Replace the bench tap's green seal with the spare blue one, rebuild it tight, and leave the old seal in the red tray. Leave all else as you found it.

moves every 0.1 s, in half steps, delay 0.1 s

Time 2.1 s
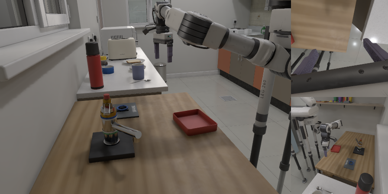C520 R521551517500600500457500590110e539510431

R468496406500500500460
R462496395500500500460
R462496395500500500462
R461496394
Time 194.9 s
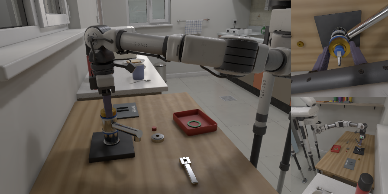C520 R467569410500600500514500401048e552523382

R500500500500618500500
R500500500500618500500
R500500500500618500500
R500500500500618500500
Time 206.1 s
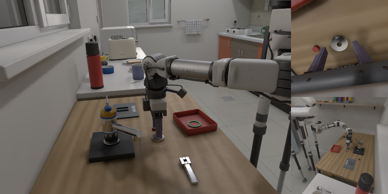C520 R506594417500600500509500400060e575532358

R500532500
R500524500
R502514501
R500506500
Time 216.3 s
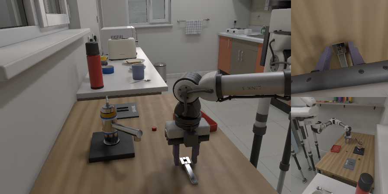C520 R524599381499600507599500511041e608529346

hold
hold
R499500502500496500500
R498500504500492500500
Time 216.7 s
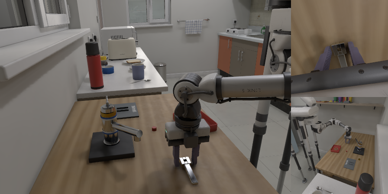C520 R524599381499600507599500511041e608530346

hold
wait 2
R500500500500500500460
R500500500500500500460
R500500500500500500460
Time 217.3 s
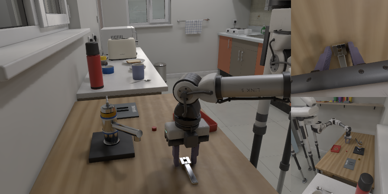C520 R524599382499600507599500515041e608530346

hold
R500500500500500500468
hold
R500492500
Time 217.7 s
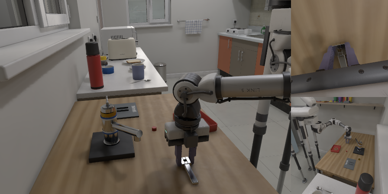C520 R524599382499600507599500515027e608530346

R500476500
R492454503
R477436510
R458428521498500499500
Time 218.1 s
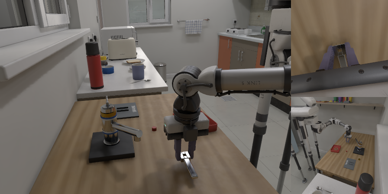C520 R523593382499600507599500515027e608528346

R438432533
R426436538496502500500
R421438540
R420436537
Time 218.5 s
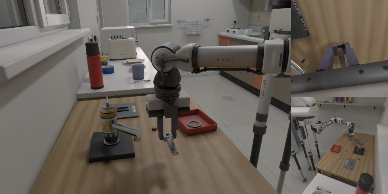C520 R510579389499600505599500514027e596520351

R422438538498500499500
R422438538496500500500
R421438540
R422436538497502501500
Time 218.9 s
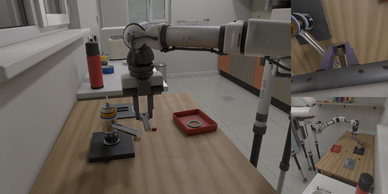C520 R494566397500600503599500514027e579515360

R422438538497502501500
R421442540
R420452542497500501500
R430466536496500500500
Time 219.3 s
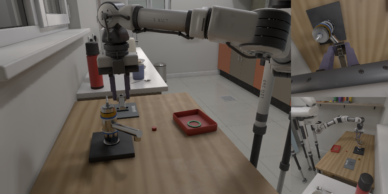C520 R475552406500600502599500513027e560510378

R445482528
R465494516
hold
hold
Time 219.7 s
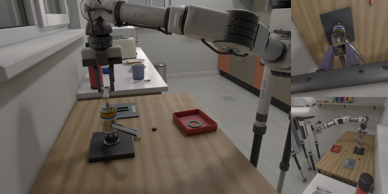C520 R467550410500600500599500513027e553510387

R500500500
hold
R500506500
R500516500
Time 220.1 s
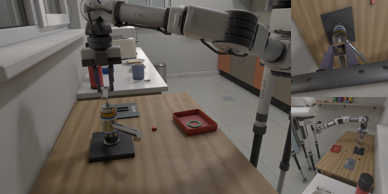C520 R467550410499600500599500513027e553510387

R500526500
R500532500
R502530501
R500524500
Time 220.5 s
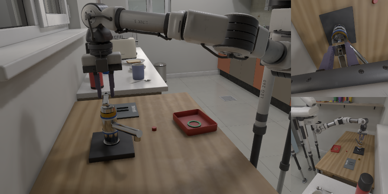C520 R467555410500600500599500513027e553512386

R500518500
R500516500
R500516500
R500520500
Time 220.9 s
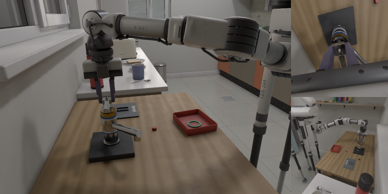C520 R467559410500600500599500513027e553514385

R500518500
hold
hold
R500502500500502500514
hold
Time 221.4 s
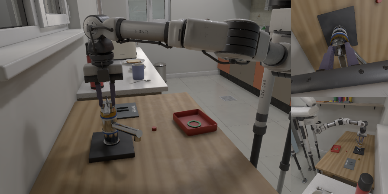C520 R467562410499600500599501513027e553515384

R500502500500500500500
hold
R500502500
hold
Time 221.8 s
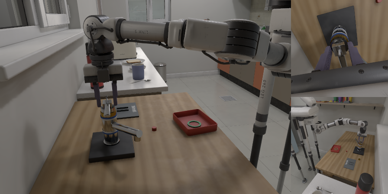C520 R467562410499600500599501513041e553515384

R500498500
R500484500
R500466500500498500500
R500448500500494500500
R498444504500490500500
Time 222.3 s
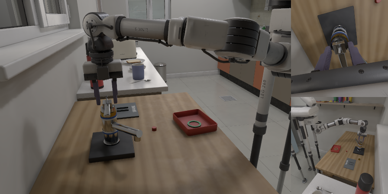C520 R467559410499600500599501513041e553514384

R495464513500488500500
R492496528500486500500
R486530544500484500500
R481554558500482500500
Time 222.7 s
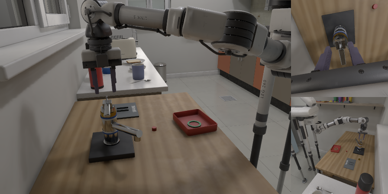C520 R467552413499600500598501521041e552511388

R480568569500480500500
R479574570500480500500
R478574572500480500500
R478574572500480500500
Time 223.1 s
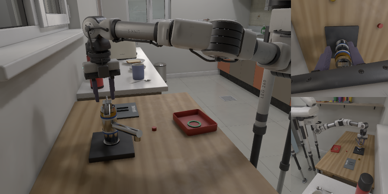C520 R463564426499600500594500534041e547516394

R478574572500478500500
R478574572500478500500
R477572569500480500500
R479566566500482500500
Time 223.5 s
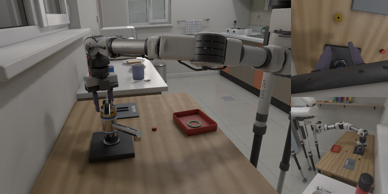C520 R458580441500600500588500548041e540523403

R484552553499486502500
R490536536499490502500
R493518517
hold
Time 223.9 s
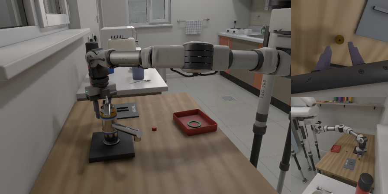C520 R455591452499600500582500557041e536530413

hold
hold
R500516500500498500497
R499534502502498501497
R499540502
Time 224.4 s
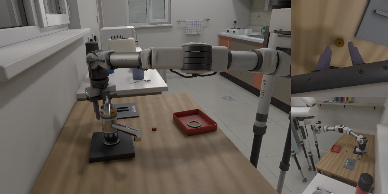C520 R454592452499600500582501558041e536531413

R499530502
R502516501
hold
hold
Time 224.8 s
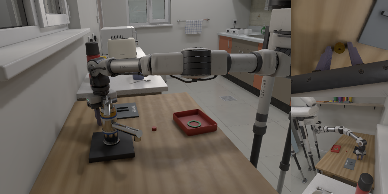C520 R454599453499600501581500558038e536534413

hold
hold
hold
R500500500500500500462
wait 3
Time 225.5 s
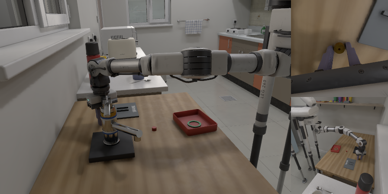C520 R454599453499600501581500558024e536534413

hold
hold
R500492500
R500476500
R501454494500496500500
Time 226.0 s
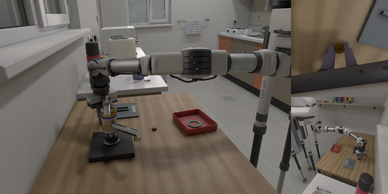C520 R454598453499600501581500558022e536534413

R504434484501490498500
R510420467501486498500
R514416451500486500500
R518416439498486499500
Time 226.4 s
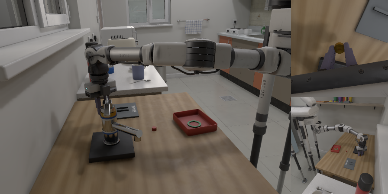C520 R456584448499600501577500564022e537527410

R520416436498486499500
R521416439500486500500
R520418436500484500500
R521420434501484498500
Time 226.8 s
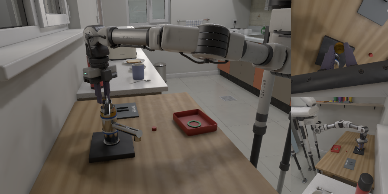C520 R460565434499600500569501572022e544515400

R520422431501484498500
R522434428500486500500
R525450421500486500500e531480458
R524472424498488499500
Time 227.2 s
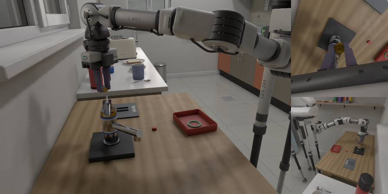C520 R464552421499600501562500578022e549510395

R518488439498490499500
R511498465500494500500
R506500485
hold
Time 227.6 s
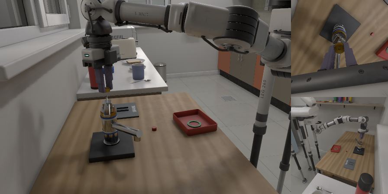C520 R468550410499600500557500582022e554508388

hold
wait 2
R500510500
R500518500
R500520500
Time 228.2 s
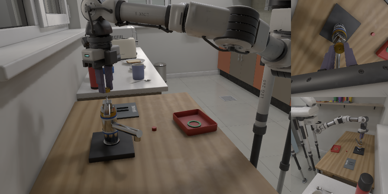C520 R468550410499600500557500582022e554508387

R500516500
R500516500
R500520500
R500522500
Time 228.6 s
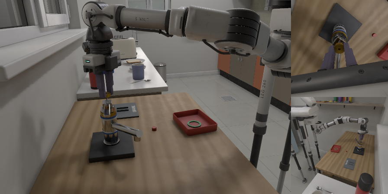C520 R468554410499600500557500582022e554510386

R500520500
R500512500
hold
hold
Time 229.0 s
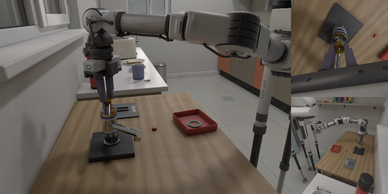C520 R467558410499600500557500582022e554511385

R500504500498546499500
R500504500498592499500
R500504500500616500500
R500504500500618500500
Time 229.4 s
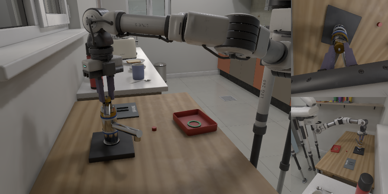C520 R467558410499600500590501544022e553513385

R500504500500620500500
R500504500500620500500
R500504500500620500500
R500504500500620500500
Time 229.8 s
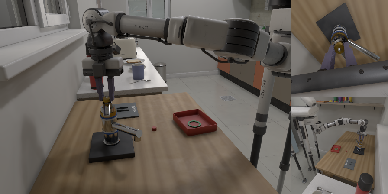C520 R467558410499600500596501473022e553514384

R500504500500618500500
R500504500500618500500
R500504500500620500500
R500504500500620500500
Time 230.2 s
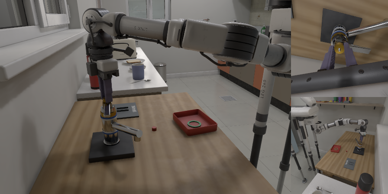C520 R467558410499600500546500411022e552516384

R500504500500620500500
R500504500500620500500
R500504500500618500500
R500504500500618500500
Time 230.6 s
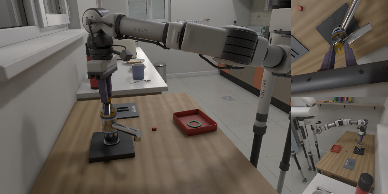C520 R467558410499600500464500407022e552518384

R500504500500620500500
R500504500500620500500
R500504500500620500500
R500504500500618500500
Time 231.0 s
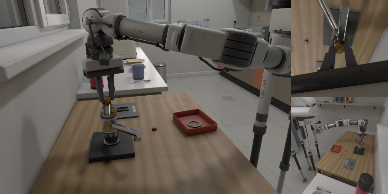C520 R467558410499600500407499463022e552520384

R500504500500618500500
R500504500500620500500
R500504500500620500500
R500504500500620500500
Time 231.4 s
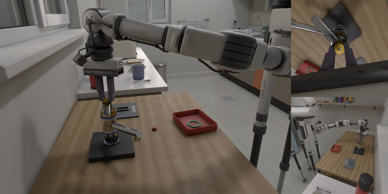C520 R467558410499600500415499553022e551521384

R500504500500620500500
R500504500500620500500
R500504500500618500500
R500504500500610500500
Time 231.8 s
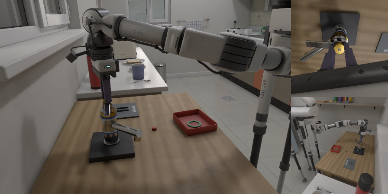C520 R467558410499600500472500596022e551522384

R500504500500574500500
hold
hold
hold
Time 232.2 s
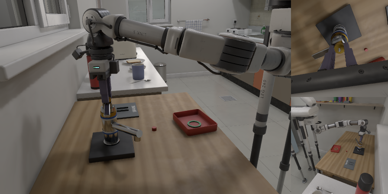C520 R467558410499600500514500599022e551522384

R500504500500502500512
hold
R500504500500500500500
hold
hold
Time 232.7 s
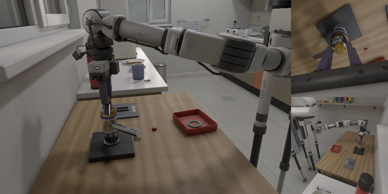C520 R467558410499600500514500599034e551523383

hold
R500500500500476500500e500504500
R500500500500432500500
R500500500500396500500
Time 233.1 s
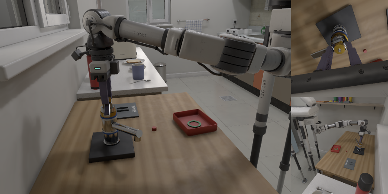C520 R467558410499600500503500600034e551523383

R500498500500384500500
R500498500500382500500
R500500500500382500500
R500500500500382500500
